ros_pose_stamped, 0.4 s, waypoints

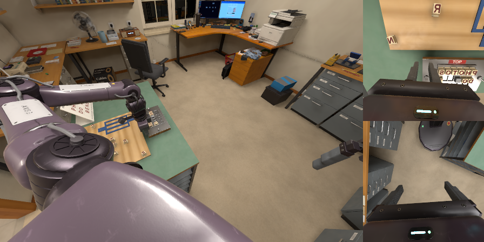R 387 -217 380, 0 0 -100, 0 100 0, 110. L 333 450 82, 1 0 -100, 52 85 1, 26. Base. Head 35 50. Camera 117 46 661, 52 37 -77, 57 -82 0
right_pose: {position: {x: 0.3865, y: -0.2172, z: 0.3802}, orientation: {x: 0.000, y: -1.000, z: 0.000, w: 0.001}}
right_gripper: {position: 0.1100}
left_pose: {position: {x: 0.3332, y: 0.4498, z: 0.0822}, orientation: {x: 0.270, y: 0.963, z: 0.003, w: 0.004}}
left_gripper: {position: 0.0260}
base: {forward: 0.0000, left: 0.0000, turn_left: 0.000}
head: {pan: 0.612, tilt: 0.873}

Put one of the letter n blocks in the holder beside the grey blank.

right_pose: {position: {x: 0.3863, y: -0.2171, z: 0.3803}, orientation: {x: 0.000, y: -1.000, z: 0.000, w: 0.000}}
left_pose: {position: {x: 0.2689, y: 0.4109, z: 0.0738}, orientation: {x: 0.641, y: 0.768, z: 0.001, w: 0.000}}
base: {forward: -0.0001, left: 0.0000, turn_left: 0.000}
head: {pan: 0.610, tilt: 0.873}
